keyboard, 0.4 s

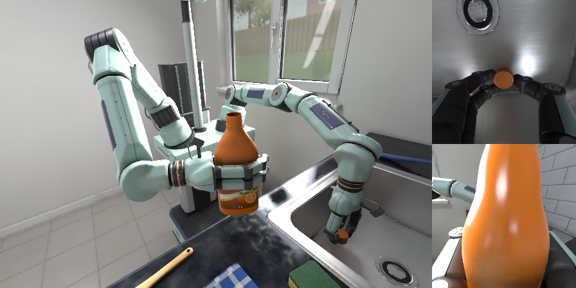R 89 238 395, 99 0 12, 12 0 -99, 0, tips 0 -13 173, 15 5 174, -15 6 174. L 350 534 436, 2 100 -2, -83 0 -56, 26, tips 0 27 176, 15 -25 178, -15 -17 177. Camera 1328, -3 42 91, 100 7 0

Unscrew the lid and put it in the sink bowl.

R> a14 f20 s35 L> d1 f25 s1 x1 thumb 0 26 9 index 0 -25 9 middle 0 -14 4
